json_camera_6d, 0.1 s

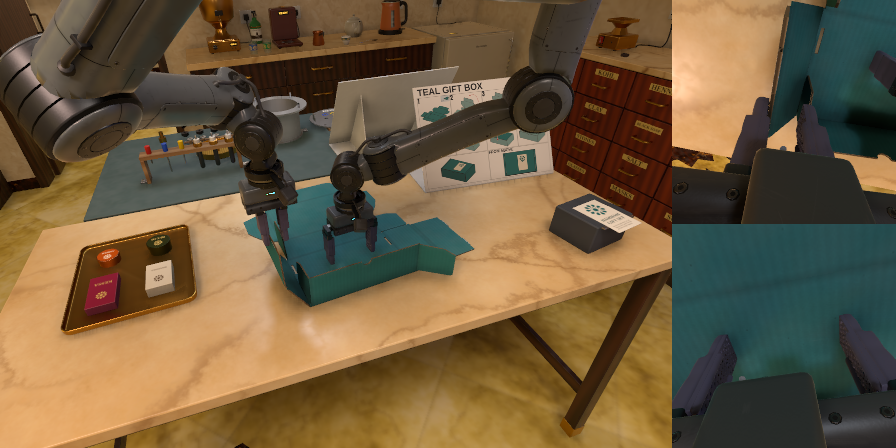R 35 64 943, 4 82 57, 92 -26 31, 93. L -121 22 791, 4 82 56, 92 -25 30, 27. Base. Camera 1402, -4 -82 -57
{"right": {"position": [0.035, 0.064, 0.943], "rotation": [-0.400, -0.507, 0.764, 0.916, -0.259, 0.307], "gripper": 0.093}, "left": {"position": [-0.121, 0.022, 0.791], "rotation": [-0.390, -0.507, 0.769, 0.920, -0.253, 0.300], "gripper": 0.027}, "base": [0.000, 0.000, 0.000]}

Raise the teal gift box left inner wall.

{"right": {"position": [0.040, 0.072, 0.948], "rotation": [-0.393, -0.509, 0.766, 0.919, -0.255, 0.301], "gripper": 0.094}, "left": {"position": [-0.137, 0.034, 0.791], "rotation": [-0.389, -0.508, 0.768, 0.920, -0.255, 0.298], "gripper": 0.040}, "base": [0.000, 0.000, 0.000]}
